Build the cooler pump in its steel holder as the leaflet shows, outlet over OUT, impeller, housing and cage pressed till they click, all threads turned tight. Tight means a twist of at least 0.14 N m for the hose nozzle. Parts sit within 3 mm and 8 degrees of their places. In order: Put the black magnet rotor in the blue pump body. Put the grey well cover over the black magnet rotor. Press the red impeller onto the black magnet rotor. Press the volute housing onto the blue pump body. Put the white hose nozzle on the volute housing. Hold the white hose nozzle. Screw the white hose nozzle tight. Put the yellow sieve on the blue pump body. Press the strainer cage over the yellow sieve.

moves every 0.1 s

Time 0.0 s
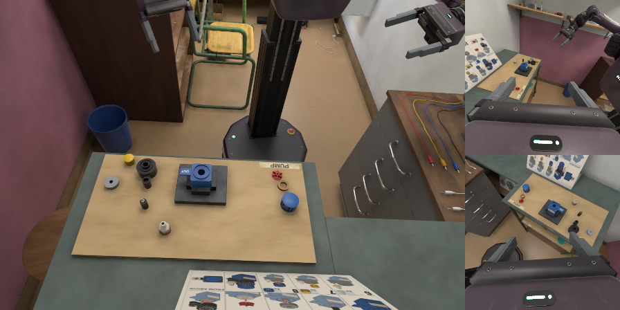C554 R471619420535577447420494440110e452579532 L610603418406529484480490598110e697613497

R500499501 L500499502
B503498498
L501500501 B511492491
R500500500 B522483482
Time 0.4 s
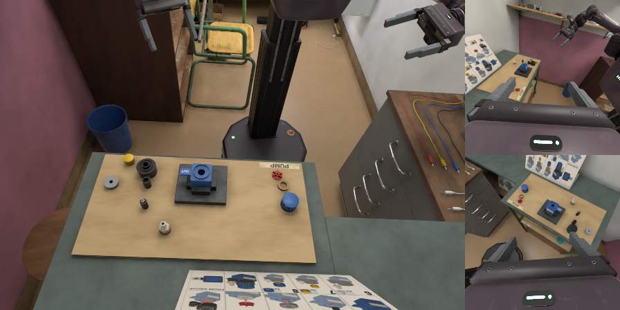C554 R469618419534577446419494441110e451579530 L608603415405529485482490598110e696613493

B531475475
B539469469
B545464464
B548462461
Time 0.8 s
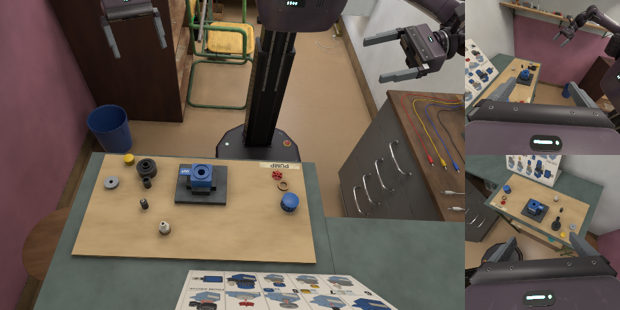C554 R446619408528577443414494449110e442579523 L584604390404529495492490599110e682613463

B547462461
B545464463
B540467466
B533473472
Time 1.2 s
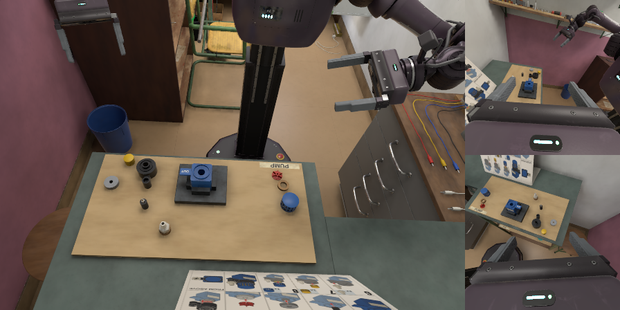C554 R422620402522577440409495459110e430579516 L557604368405529506503490599110e662613429

B525480479
B515488488
hold
hold
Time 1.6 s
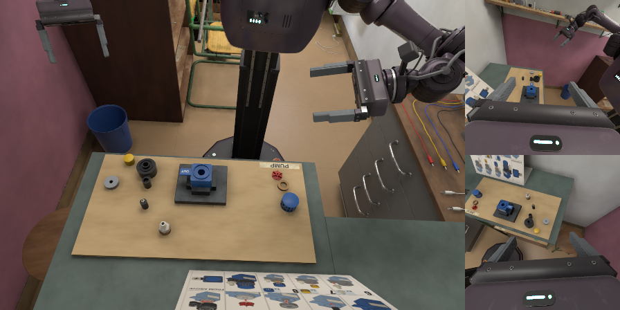C554 R415620400520577440408495462110e426579514 L549603363405529509506490599110e653613418

hold
hold
hold
hold
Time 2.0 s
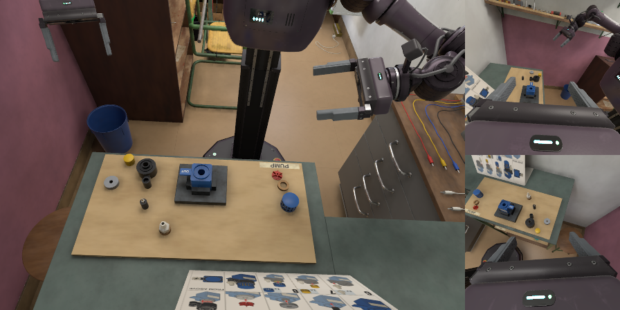C554 R416619400520577440408494462110e425579514 L550603363405529509506490599110e653613417

hold
hold
hold
hold
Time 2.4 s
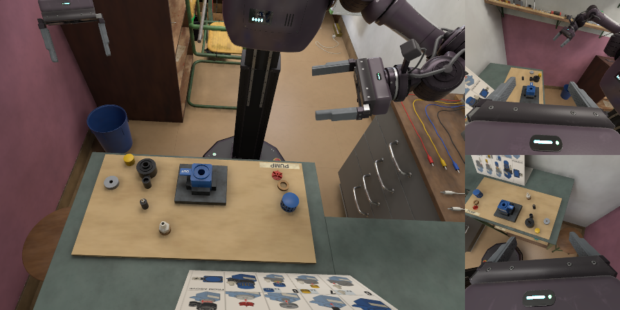C554 R416619401520577440408494462110e425579514 L550603363405529509506490599110e653613417

hold
R500500498
R500500495500499502500
R500500490501499504500
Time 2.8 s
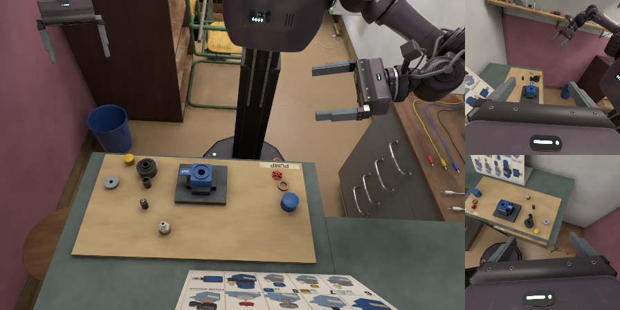C554 R415619399519578440408493461110e424579513 L549603363405529509506490599110e653613417

R501500485501498506500
R502501480501497507500
R504503475500497507500e486491476
R507504469500497508500e483493471
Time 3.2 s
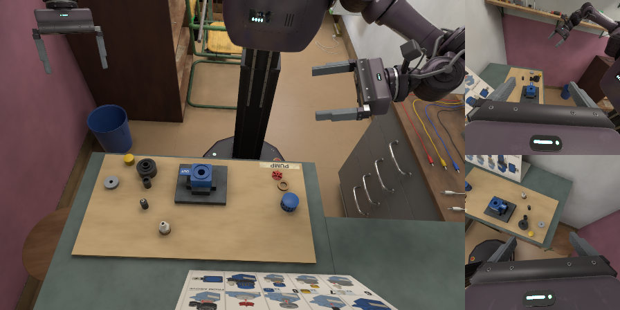C554 R416621388514580442411484457110e419576504 L549603363405529509506490599110e653613417

R510505465499496508500e482496465
R514506461498496507500e482499462
R519508459497496507500e482506459
R524511457496496506500e483512456
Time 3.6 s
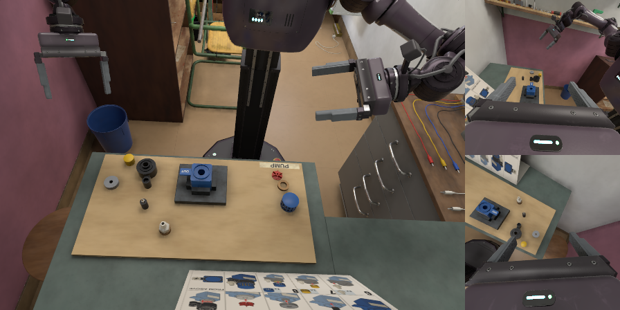C554 R422624370509580441416473452110e410576488 L549603363405529509506490599110e653613417

R528513457495497503500e486517455
R531516458495498501500e489522456
R534517460494499499500e493528457
R535519464494501497500e497534459
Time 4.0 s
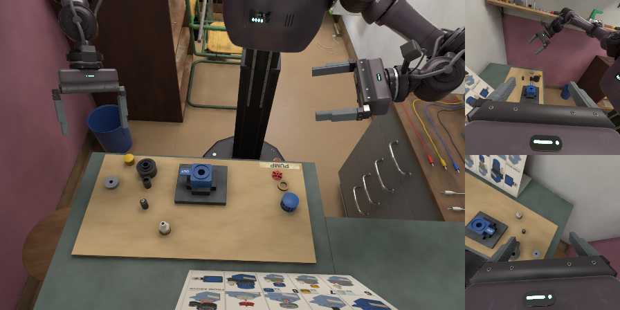C554 R436632351510575435418470452110e405585469 L549603363405529509506490599110e653613418

R534520468494503495500e500539463 Le499500499
R531521473495505493500e505545468
R526523479496508492500e509547474
R521524483497510492500e511546481
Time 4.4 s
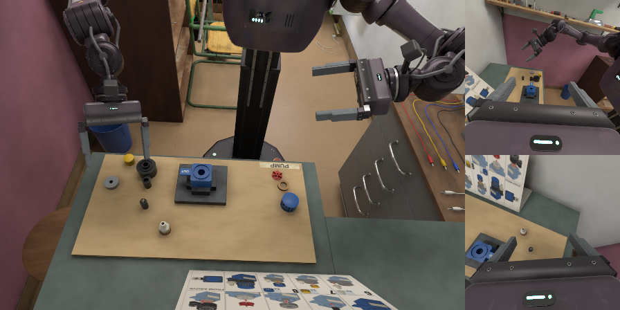C554 R448642339511570429411476462110e407603455 L550603363405529509506490599110e654613418

R517525488498511491500e514546487
R512527492499512491500e517546492
R507527496501512491500e518543496
R503526500502512492500e518537500
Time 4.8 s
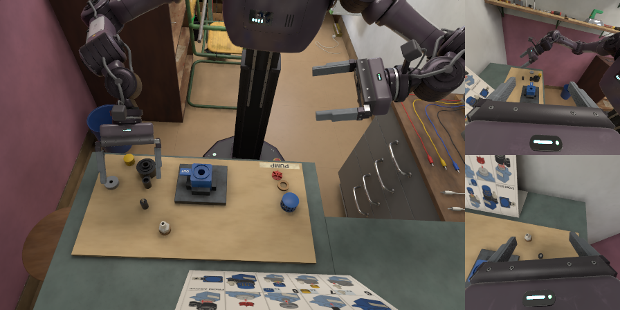C554 R452654335508568428403489479110e413622452 L550603363405529509506490599110e654613418

R500526503502512493500e518533503
R498524505502511494500e518528504
R498521506503509495500e515523504
R498517506503508497500e512517503
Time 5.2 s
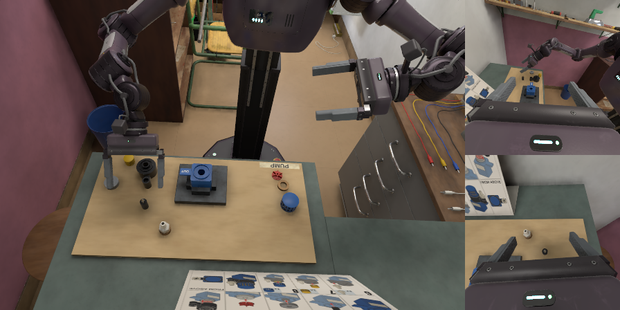C554 R452665337503571430400498494110e420634454 L550603363405529509506490599110e653613418

R498512505502506498500e509512502
R499507504501503499500e506508501
hold
hold
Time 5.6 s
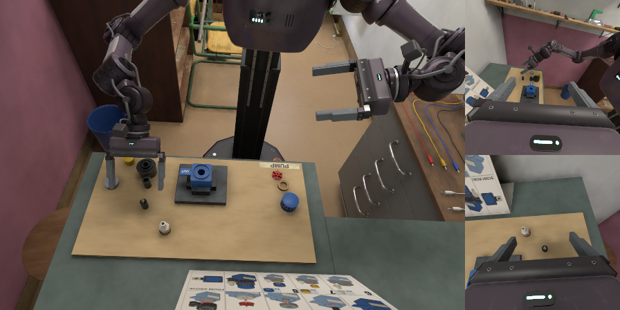C554 R451668338501572430400500499110e423638455 L550603363405529509506490599110e653613418

R500499501500500500500
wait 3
R500499502
R500498502
hold
R500499502
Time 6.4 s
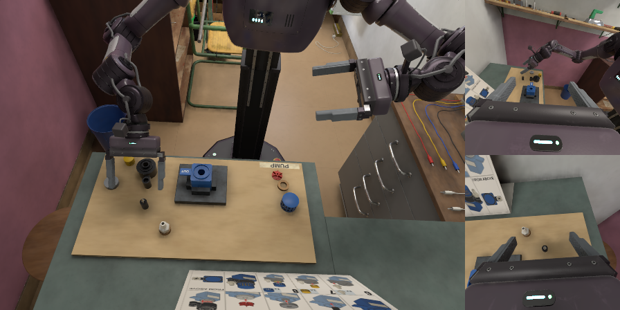C554 R451667338501572431400500499110e423638455 L550603363405529509506490599110e653613418

hold
hold
R500505501500500500460
R500510501500500500460
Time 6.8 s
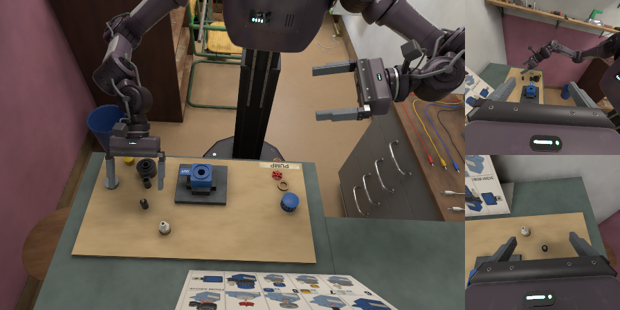C554 R451668338501572431400500498110e422638456 L550603363405529509506490599110e653613418

R500513501500500500460
R499513502
R500513502500500500460
R500512502499500499460
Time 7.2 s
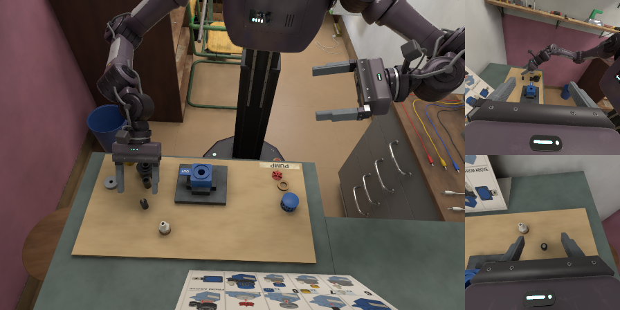C554 R451674338501572431400500499070e423638458 L550603363405529509506490599110e653613418

R500513502499500499468
R500513502
R500512501
R500511501
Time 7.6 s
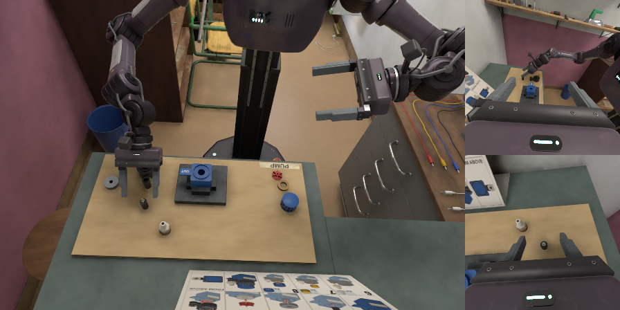C554 R451680338501572430400501499070e423639460 L550603363405529509506490599110e653613418

R500506501
hold
hold
hold
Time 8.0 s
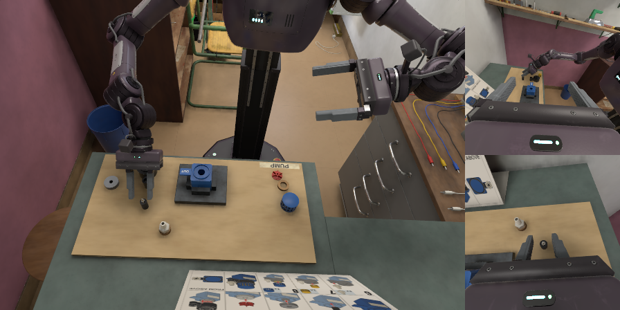C554 R451682338501572430400501499038e423639460 L550603363405529509506490599110e653613418

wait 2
R500507500
R500515500e506506499
R500516500500501501500e507507500
R500513501
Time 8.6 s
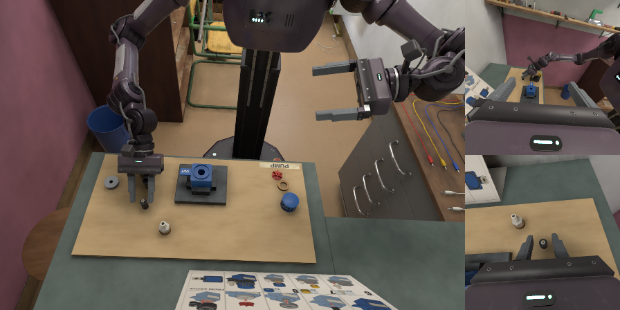C554 R451687338501572431400500499038e425641461 L550603363405529509506490599110e653613418

R500507502500500500500
hold
hold
R500499501500500500474
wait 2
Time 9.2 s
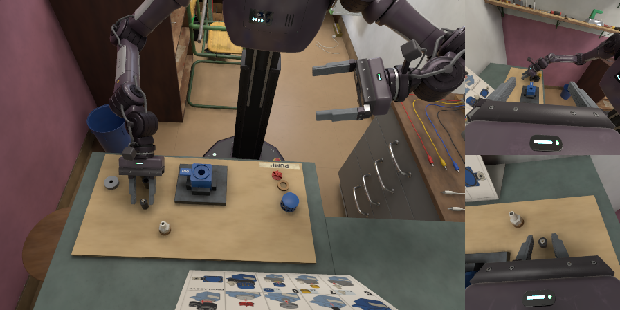C554 R451689338501572431400500499038e425641461 L550603363405529509506490599110e653613418

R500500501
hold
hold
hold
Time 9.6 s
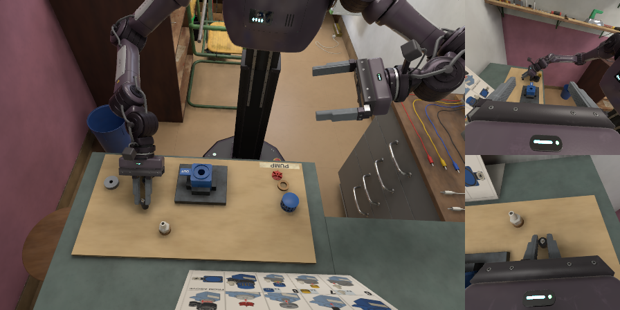C554 R451689338501572431400500499018e425641461 L550603363405529509506490599110e653613418

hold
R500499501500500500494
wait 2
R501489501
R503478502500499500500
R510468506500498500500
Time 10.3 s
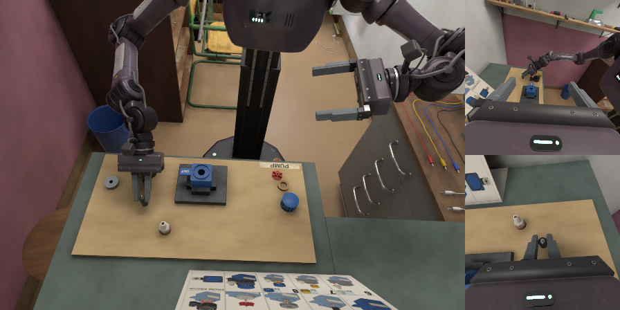C554 R452683339501572431400500498018e424640460 L550603363405529509506490599110e653613418

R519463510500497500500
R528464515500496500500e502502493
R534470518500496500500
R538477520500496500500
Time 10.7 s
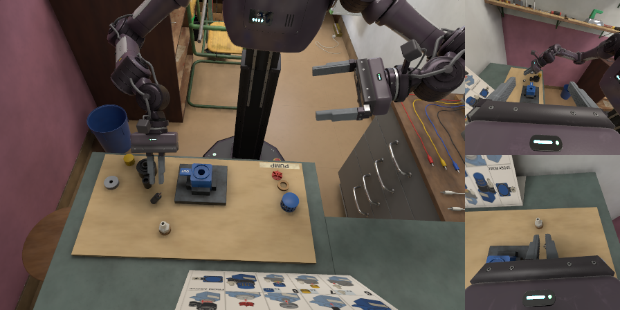C554 R465669345505572431400500493012e424640459 L550603363405529509506490599110e653613418

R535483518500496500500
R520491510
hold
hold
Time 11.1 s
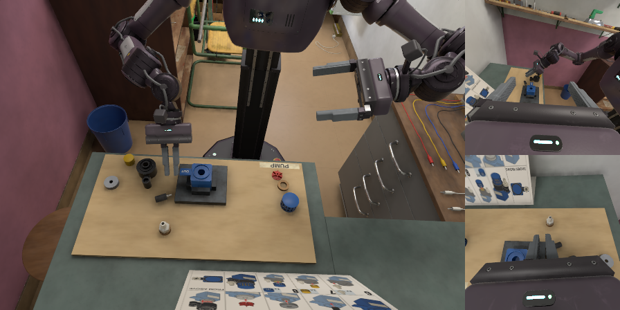C554 R472666348507572431401500490012e425641456 L550603363405529509506490599110e653613418

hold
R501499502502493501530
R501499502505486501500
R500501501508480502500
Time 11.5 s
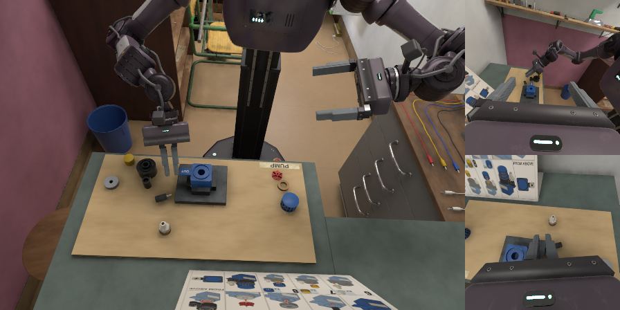C554 R472666348516575436403500476012e424640454 L550603363405529509506490599110e653613418

R500504502510475503500e489478472
R499505502511472505500e484468470
R496506502510472506500e487466469
R495506502509472507500e493469468
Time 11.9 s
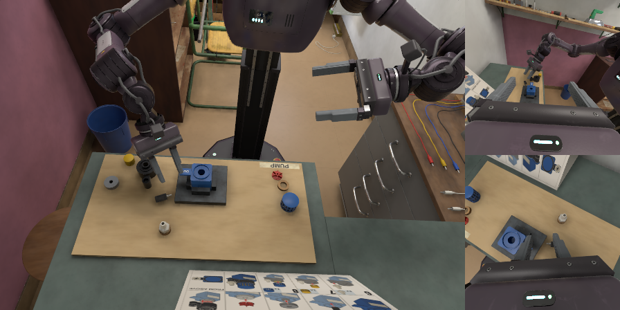C554 R471669348531586459421499438042e418628442 L550603363405529509506490599110e653613418

R495507502509473507500e499473467
R494508501508473508500e504475466
R494509500507472509500e507476466
R493510500505472510500e509474466
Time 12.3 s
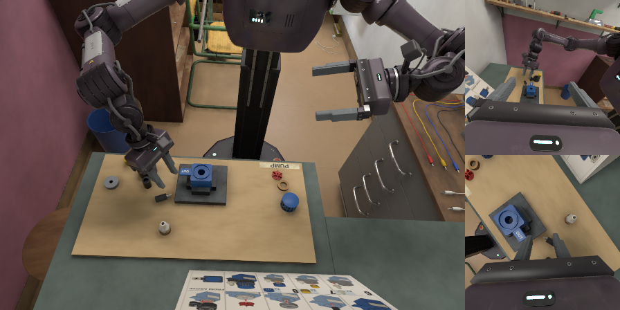C554 R469673348532593484454500411042e419616429 L550603363405529509506490599110e654613418

R493511500504473511500e510472469
R492511500503473511500e512473471
R492512499502473512500e515476473
R492514499501472512500e516479476
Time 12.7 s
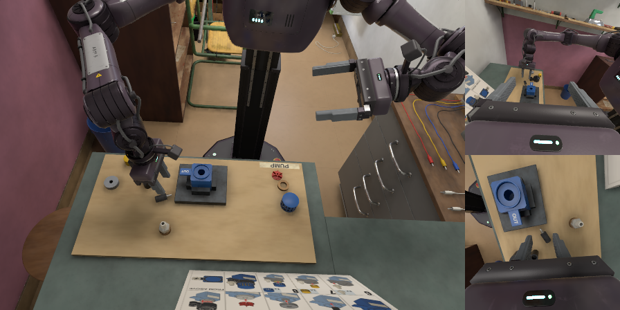C554 R465678347519598499494500400042e423605417 L550603363405529509506490599110e654613418

R492515499499473512500e515479478
R492517499498474511500e513482483
R493517499498476510500e513488486
R496515500498482508500e511491489
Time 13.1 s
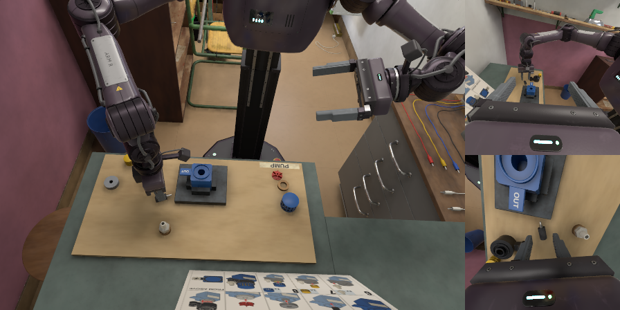C554 R462686346503600501532500405042e428597410 L550603363405529509506490599110e654613418

R498511500498488505500e508493492
R499506501499493502500e505496495
hold
hold
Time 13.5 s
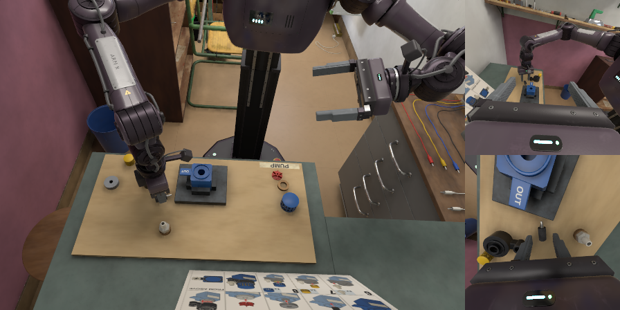C554 R462689346500600500540500408042e429595408 L550603363405529509506490599110e654614418

hold
R500502500501495503500e512490489
R499505499503488505500e523474481
R497506497504484507500e535462476
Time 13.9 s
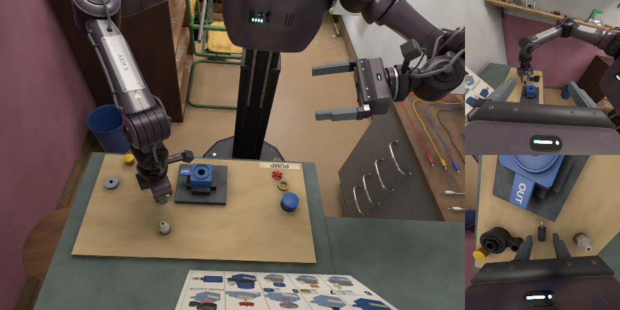C554 R461690346495600503550505414042e434589404 L549603363405529509506490599110e654613418

R494506496504483508500e543463476
R493506496504482509500e549470478
R494505498503486507500e538484485
Re519495493
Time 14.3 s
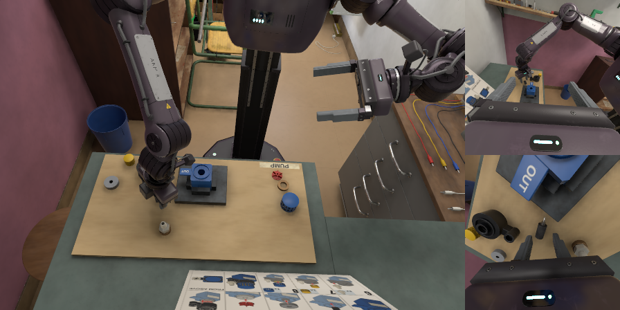C554 R460693343483598506567516428042e451576395 L550603363405529509506490599110e654613418

hold
R498500503500500500500
hold
hold
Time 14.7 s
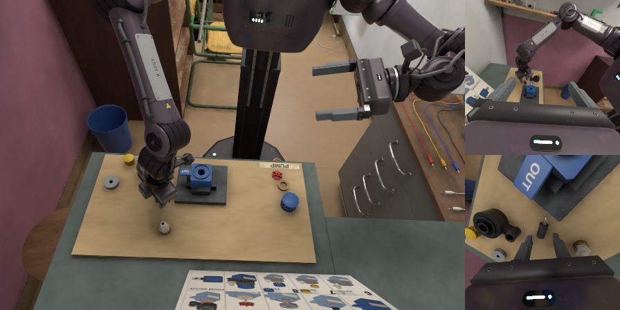C554 R459693344483598506567516428042e452575395 L550603363405529509506490599110e654613418

R501500502499505498500
R502501504498510496500e487508504
R502501505497513495500e480511507
R502501506496516494500
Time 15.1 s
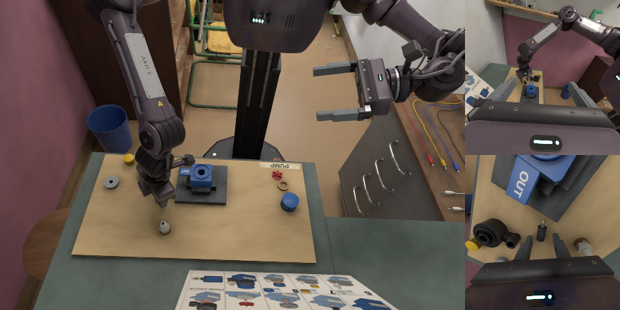C554 R460693345490599505556509418042e446577397 L550603363405529509506490599110e654613418

R502501505496517493500
R503501505496516493500
R503500504497513495500
R501500503498509497500e490508505
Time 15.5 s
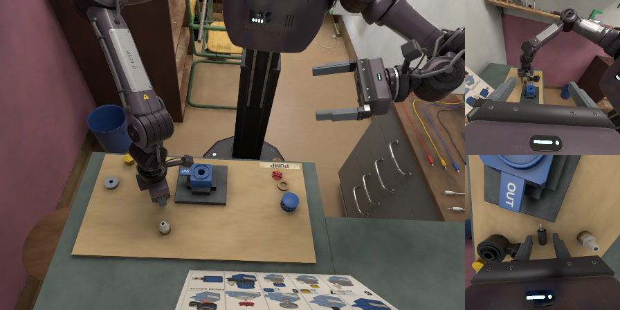C554 R462694346499600500537501407042e438579402 L550603363405529509506490599110e654613418

R500500502499504498500
hold
hold
hold
R501503501
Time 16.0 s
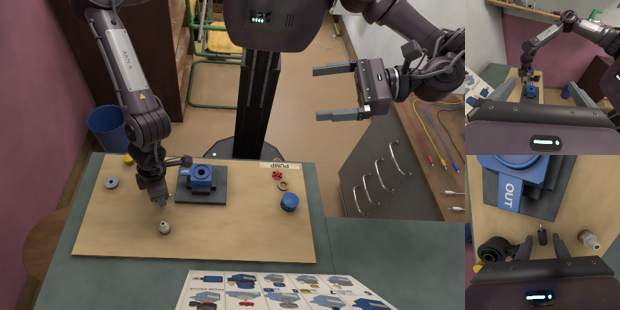C554 R462694346500600500535500406042e436581403 L550603363405529509506490599110e654613418

R500506502
R499507502
R499506501
R500503501
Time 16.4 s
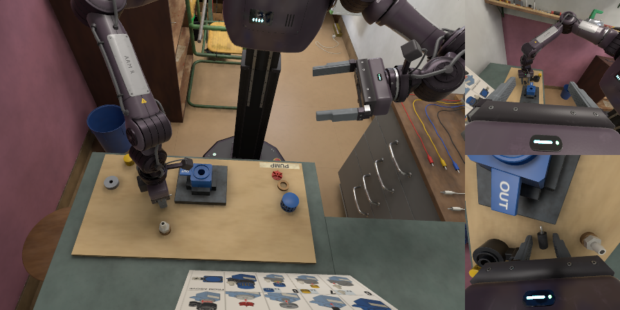C554 R462697346500600500535500406042e437582402 L550603363405529509506490599110e654613418

hold
R500500501500500500470
hold
hold
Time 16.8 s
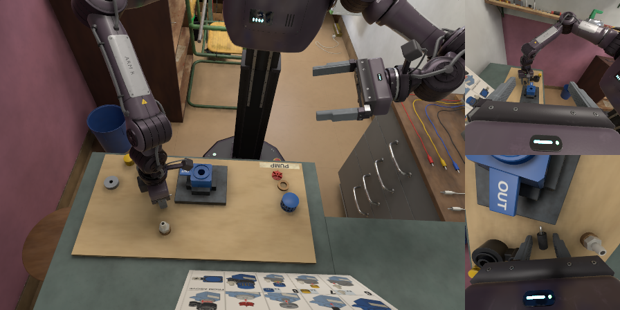C554 R462697346500600500535500406042e437583402 L550603363405529509506490599110e654613418

hold
hold
hold
hold
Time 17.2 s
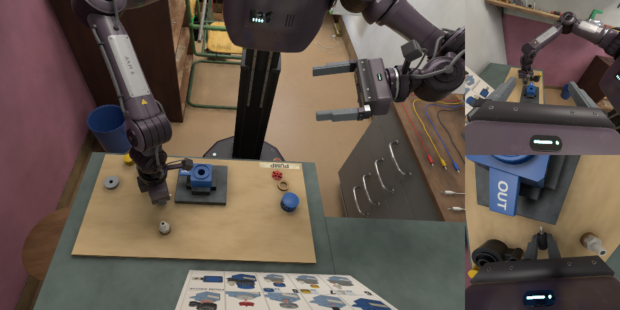C554 R462697346500600500535500406018e437583402 L550603363405529509506490599110e654613418

hold
R500499501499500500493
R500499501499500500504
hold
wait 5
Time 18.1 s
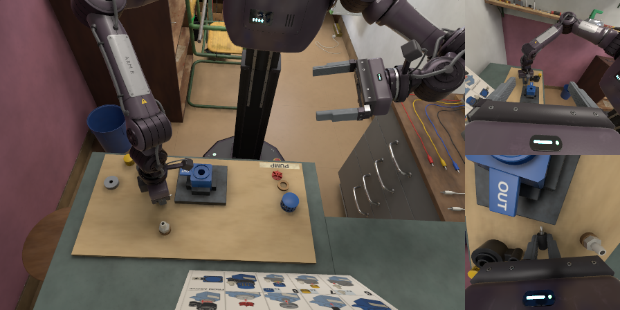C554 R462697346500600499535499406018e437583402 L550603363405529509506490599110e654613418

R494493498500505500500
R487487495500509500500
R480487491500512500500
R476491489500514500500
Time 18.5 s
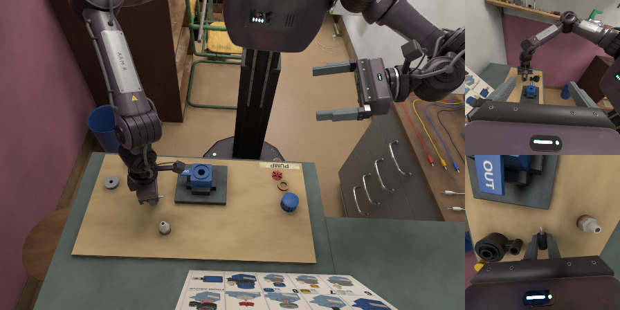C554 R455693343500600499521500402018e435582403 L550603363405529509506490599110e654613418

R474496487500515500500
R474501488500514500500
R479505490500513500500
R483507492500511500500e503518495
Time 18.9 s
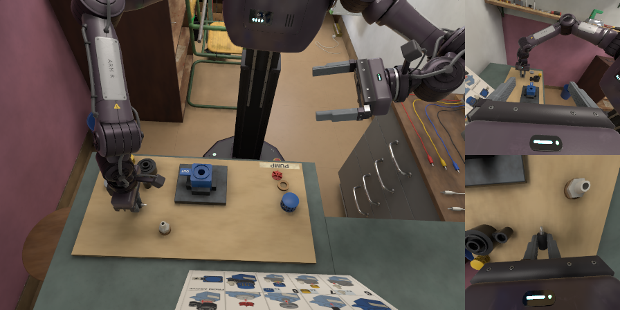C554 R445694338500600500500500400018e436585403 L550603363405529509506490599110e654613418

R490508495499507500500
R494508499500504500514
R498504500500502500500
hold
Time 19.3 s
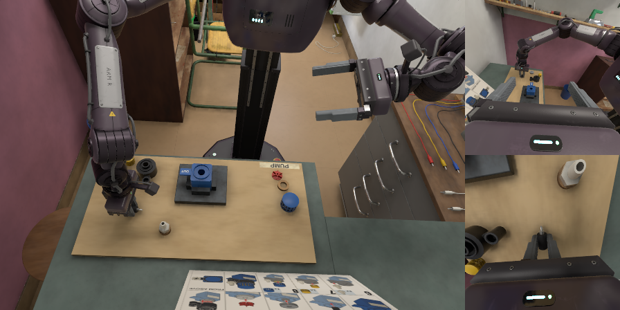C554 R442697337500600500494500400018e436589402 L550603363405529509506490599110e654613418

hold
hold
hold
R500499502500500501500
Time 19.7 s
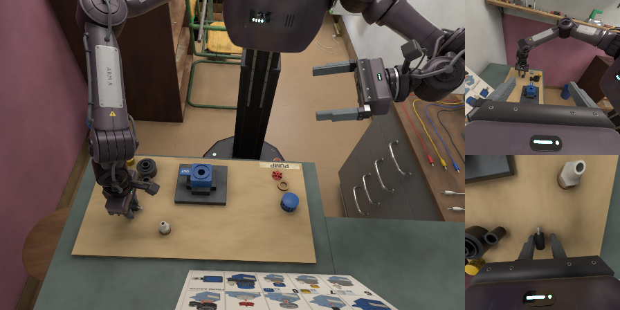C554 R443697337500600500494500400032e436589402 L550603363405529509506490599110e654613418

R499498502500500506500
R499497501500500512500
R500496501500500518500e521503487
R500495502501500523500e529507484 Le498500496
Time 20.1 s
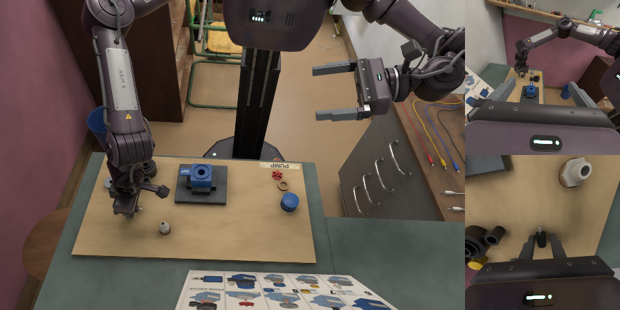C554 R442696337479598501494500400032e440589399 L550603363405529509506490599110e654612418

R499496502501500523500
R499498501501500521500
R499497501500500517500
R500499502500500511500
